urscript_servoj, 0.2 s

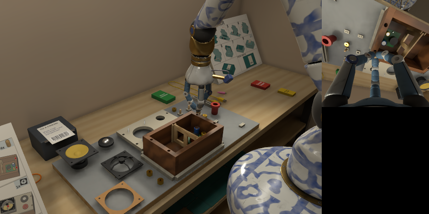R joints 2 30 -13 111 10 40 -102, 478 -98 133, 0 0 -100, 17 99 0, 3, tips 0 -9 146, 9 5 146, -8 4 146. Torso joints 592. Base. Camera -30 545 584, 64 -60 -49, -68 -73 0
servoj([0.0387, 0.5151, -0.2348, 1.9421, 0.1763, 0.7062, -1.7789])
rq_move(250)
set_thumb([0.000, -0.009, 0.146])
set_index([0.009, 0.005, 0.146])
set_middle([-0.008, 0.004, 0.146])
set_torso([0.592])
set_base([0.000, 0.000, 0.0000])

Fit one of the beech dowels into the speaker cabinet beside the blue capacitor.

servoj([0.0476, 0.5169, -0.2295, 1.9405, 0.1826, 0.7065, -1.7879])
rq_move(255)
set_thumb([0.000, -0.003, 0.142])
set_index([-0.001, -0.001, 0.141])
set_middle([0.001, -0.001, 0.141])
set_base([0.000, 0.000, 0.0002])
